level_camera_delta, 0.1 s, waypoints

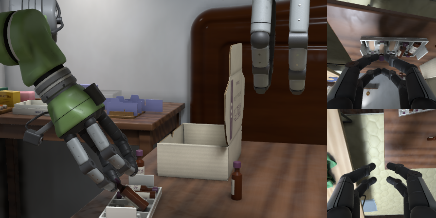R 126 56 563, 0 100 0, 27 0 96, 23, tips 18 -20 147, 18 19 146, -18 19 146, -18 -20 146. L -65 219 758, 58 81 -8, 13 0 99, 8, tips 18 11 147, 18 -12 146, -18 -7 144, -18 6 144. Base. Camera 286, 0 16 99, 100 0 0

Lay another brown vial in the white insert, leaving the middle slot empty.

R500500500500500500501t500500500i500500500m500500500r500500500 L498509500500500500492t500494498i500508496m500503499r500497499 B500500500
